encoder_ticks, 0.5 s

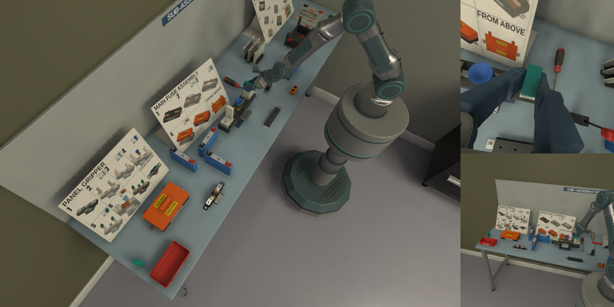R joints -42 37 117 59 -18 143, 535 366 173, 60 18 -78, 28 -96 -1, 20. Torso joints 306. Base. Camera -131 1174 1334, 32 -35 -88, -66 -75 6
1568,2464,3377,2720,1838,3678,20,306,0,0,2048

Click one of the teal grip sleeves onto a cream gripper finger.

1570,2461,3372,2765,1847,3625,0,306,0,0,2048
